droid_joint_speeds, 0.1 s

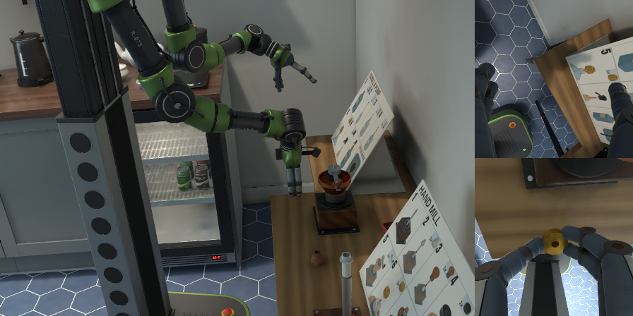R joints -30 13 58 37 -64 93, 442 43 90, 2 -10 -99, 22 -97 10, 19, tips 0 -19 144, 12 17 146, -12 17 147. L joints 64 -1 91 59 -73 79, 393 570 228, 38 18 -90, 88 -37 30, 126, tips 0 75 145, 12 -74 147, -12 -74 147. Torso joints 843. Base. Camera 669 -1432 974, -23 86 -45, 97 20 -10

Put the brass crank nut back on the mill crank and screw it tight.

[0.18, 0.20, 0.29, -0.05, -0.76, -0.27, 0.96, 0.000, 0.000, 0.000, 0.000, 0.000, 0.000, 0.000, 0.000, 0.000, 0.00, 0.00, 0.00, 0.00, 0.00, 0.00, 0.00, 0.000, 0.000, 0.000, 0.000, 0.000, 0.000, 0.000, 0.000, 0.000, 0.000, 0.000, 0.000, 0.00]
